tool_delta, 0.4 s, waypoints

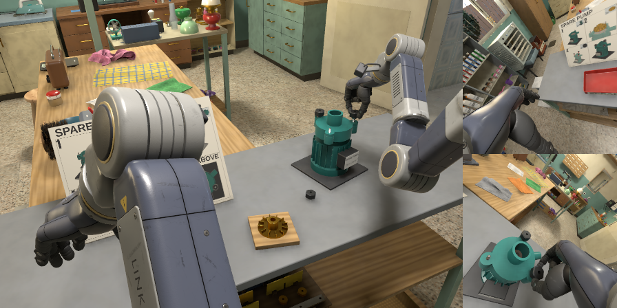R 340 475 964, 0 100 1, -42 0 91, 10, tips 14 29 124, 15 65 125, 7 45 63, -10 43 56, -22 42 51. L -163 338 307, 0 100 0, 89 0 -45, 96, tips 15 12 123, 21 -106 124, 4 -106 125, -13 -107 122, -28 -104 102. Base. Camera 667, -2 53 85, 100 4 0

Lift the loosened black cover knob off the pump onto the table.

R500500495500500500490t500506499i501494499m500500500r500500501l500500500 L500500500500500500500 B500500500
